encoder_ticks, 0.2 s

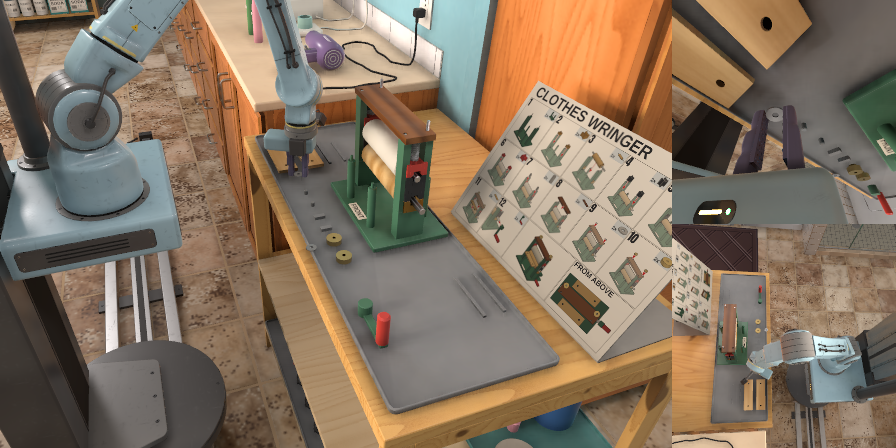R joints -16 42 -12 126 29 17 90, 462 42 35, 0 0 -100, 86 -51 0, 18. Torso joints 522. Base. Camera 176 -967 644, 28 76 -58, 94 -34 1
1868,2522,1907,3484,2378,2247,3073,18,522,0,0,2048

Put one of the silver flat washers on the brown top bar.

1830,2468,1848,3455,2283,2352,3108,9,520,0,0,2048
